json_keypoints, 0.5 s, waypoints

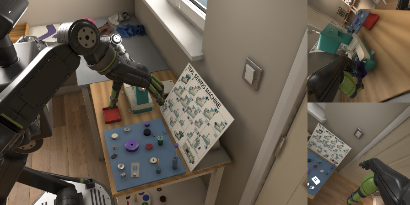R 360 -335 511, 0 0 -100, 100 0 0, 96, tips 15 -12 123, 21 106 124, 4 106 125, -13 107 122, -28 104 102. L 502 444 55, 34 -2 -94, -4 100 -4, 1, tips 18 -34 106, 18 -57 108, 6 -44 68, -10 -40 60, -21 -40 55. Base. Camera 260 -835 930, 22 73 -64, 96 -30 -1
{"right": {"points": [360.1, -334.8, 630.7, 302.0, -334.6, 510.7, 418.0, -334.7, 510.6], "thumb": [14.9, -11.9, 123.1], "index": [21.1, 105.6, 124.2], "middle": [3.9, 106.2, 125.3], "ring": [-12.6, 106.7, 121.6], "little": [-28.2, 104.3, 102.2]}, "left": {"points": [461.3, 446.3, 167.8, 501.2, 454.2, 54.4, 502.1, 433.0, 55.2], "thumb": [17.9, -34.1, 105.9], "index": [18.4, -57.1, 107.8], "middle": [6.4, -43.5, 67.8], "ring": [-9.6, -39.9, 60.4], "little": [-20.7, -39.7, 54.7]}, "base": [0.0, 0.0, 0.000]}

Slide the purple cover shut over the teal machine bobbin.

{"right": {"points": [360.1, -334.4, 630.8, 302.1, -334.1, 510.8, 418.1, -334.3, 510.7]}, "left": {"points": [463.3, 436.4, 168.9, 503.8, 447.5, 56.0, 504.1, 427.5, 55.9], "thumb": [18.0, -38.6, 103.6], "index": [19.4, -52.1, 104.9], "middle": [6.5, -44.5, 63.0], "ring": [-10.5, -41.5, 56.0], "little": [-21.1, -40.9, 51.9]}, "base": [0.0, 0.2, 0.000]}
